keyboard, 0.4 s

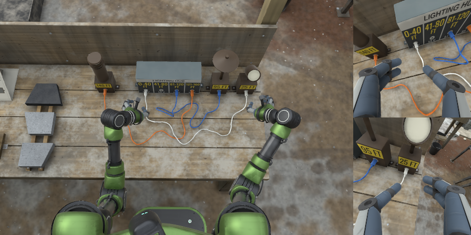R 394 1325 591, 1 67 74, 93 -28 25, 45, tips 0 -32 145, 12 30 147, -12 31 146. L -173 1325 564, 1 74 68, 92 25 -29, 45, tips 0 31 146, 12 -30 146, -12 -31 146. Base. Camera 1485, 1 93 36, 100 -1 0

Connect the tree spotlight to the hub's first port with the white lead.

esc
